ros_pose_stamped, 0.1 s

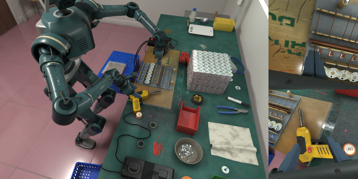R 438 -138 101, 55 31 -78, 48 -87 -1, 62. L 536 228 39, 7 -1 -100, -7 -100 0, 1. Base. Camera 550 -822 868, -12 67 -73, 98 19 1
right_pose: {position: {x: 0.4383, y: -0.1381, z: 0.1015}, orientation: {x: -0.913, y: -0.235, z: -0.324, w: 0.086}}
right_gripper: {position: 0.0625}
left_pose: {position: {x: 0.5356, y: 0.2283, z: 0.0392}, orientation: {x: 0.999, y: -0.036, z: 0.036, w: 0.003}}
left_gripper: {position: 0.0005}
base: {forward: 0.0000, left: 0.0000, turn_left: 0.000}

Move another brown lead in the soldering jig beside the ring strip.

right_pose: {position: {x: 0.4384, y: -0.1381, z: 0.1013}, orientation: {x: -0.912, y: -0.235, z: -0.324, w: 0.086}}
left_pose: {position: {x: 0.5378, y: 0.2286, z: 0.0302}, orientation: {x: 0.999, y: -0.036, z: 0.036, w: 0.003}}
left_gripper: {position: 0.0039}
